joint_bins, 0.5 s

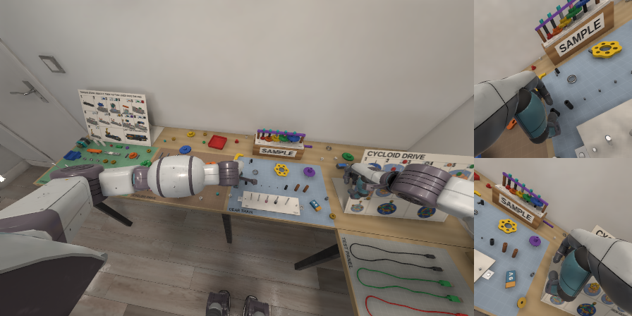R joints 77 86 -92 130 37 -51 65, 503 -381 150, 0 0 -100, 100 0 0, 10, tips 24 37 133, 26 80 135, 9 54 93. L joints 57 42 -82 119 16 -79 81, 554 73 23, 0 0 -100, -100 -2 0, 10, tips 24 -37 133, 26 -80 135, 9 -54 93. Torso joints 555. Base. Head 9 50. Camera 123 12 711, 64 10 -76, 15 -99 0

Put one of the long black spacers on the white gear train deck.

128 128 128 128 128 128 128 21 128 128 128 128 128 128 128 128 128 123 126 127 121 123 134 128 22 128 128 128 128 128 128 128 128 128 128 128 128 128 128 128
